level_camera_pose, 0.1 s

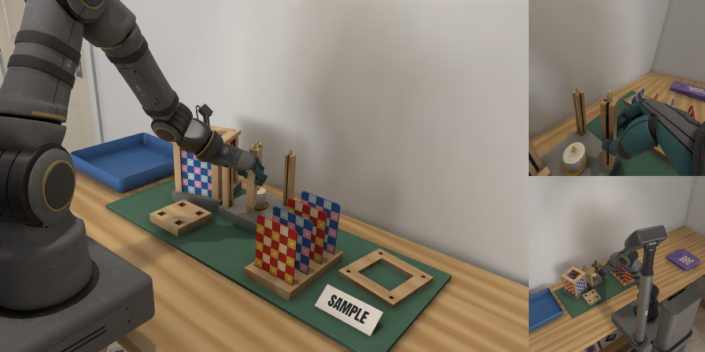R -15 419 920, 27 79 55, 90 0 -44, 14, tips 14 26 105, 18 52 106, 4 53 105. Base. Camera 559, 1 41 91, 100 -3 0
R496605480527579555590500456014t500500500i500500500m500500500 B500500500

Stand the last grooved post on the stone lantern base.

R500603479539579548578500437000t501507498i499495498m500498499
